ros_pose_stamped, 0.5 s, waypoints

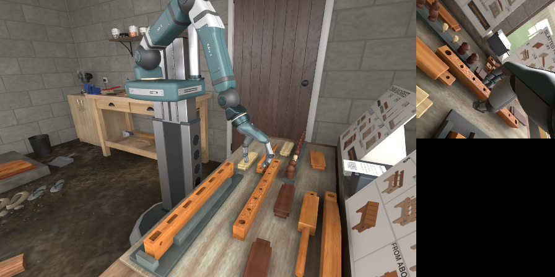R 149 553 876, 14 0 -99, -1 100 0, 48, tips 15 15 124, 21 78 126, 4 78 125. Base. Camera 782 737 1199, -81 -48 -34, -50 86 -2
pose: {position: {x: 0.1490, y: 0.5526, z: 0.8761}, orientation: {x: -0.003, y: 0.998, z: 0.000, w: 0.068}}
gripper: {position: 0.0478}
thumb: {thumb_x: 0.0152, thumb_y: 0.0155, thumb_z: 0.1243}
index: {index_x: 0.0213, index_y: 0.0781, index_z: 0.1255}
middle: {middle_x: 0.0037, middle_y: 0.0785, middle_z: 0.1249}
base: {forward: 0.0000, left: 0.0000, turn_left: 0.000}

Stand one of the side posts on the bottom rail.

pose: {position: {x: 0.1492, y: 0.5526, z: 0.8761}, orientation: {x: -0.003, y: 0.998, z: 0.000, w: 0.067}}
gripper: {position: 0.0482}
thumb: {thumb_x: 0.0154, thumb_y: 0.0152, thumb_z: 0.1243}
index: {index_x: 0.0212, index_y: 0.0783, index_z: 0.1255}
middle: {middle_x: 0.0037, middle_y: 0.0785, middle_z: 0.1248}
base: {forward: -0.1263, left: 0.0000, turn_left: 0.000}
